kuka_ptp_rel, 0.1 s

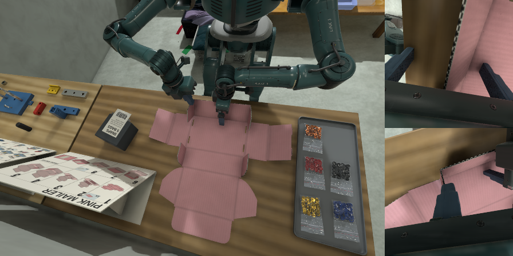R joints 72 43 -71 110 -93 86 -116, 424 -109 96, 0 28 -96, -1 96 28, 0. L joints 73 20 -89 103 73 -89 -7, 394 19 13, 2 -1 -100, 100 1 2, 110. Torso joints 319. Base. Camera 780 97 702, -37 -25 -90, -27 95 -16

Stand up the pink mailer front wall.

R: PTP_REL {A1 -0.23, A2 -0.74, A3 -0.13, A4 -2.08, A5 -0.19, A6 -0.42, A7 -1.48}
L: PTP_REL {A1 0.11, A2 -0.05, A3 0.08, A4 0.03, A5 0.11, A6 -0.12, A7 0.05}
